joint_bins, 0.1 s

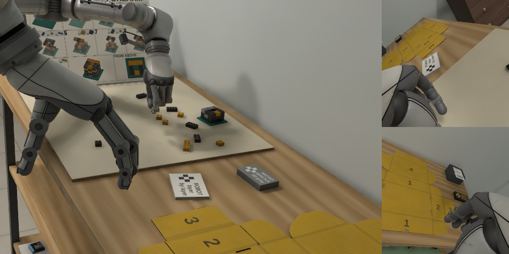R joints 61 110 -49 117 -86 61 -148, 493 -400 280, 0 0 -100, 100 0 0, 104, tips 9 -10 133, 25 112 135, 7 113 135, -11 113 131. L joints 31 77 -29 115 105 -64 -36, 538 335 75, -2 -3 -100, -30 95 -2, 12, tips 16 -30 122, 18 -71 124, 7 -47 80, -11 -43 71. Torso joints 670. Base. Camera 619 -997 598, 2 92 -39, 100 2 8

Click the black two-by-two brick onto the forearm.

128 128 128 128 128 128 128 255 128 128 128 128 128 128 128 128 128 128 128 128 133 123 127 126 135 113 108 31 128 128 128 128 128 128 128 128 128 128 128 128 128 128 128 128
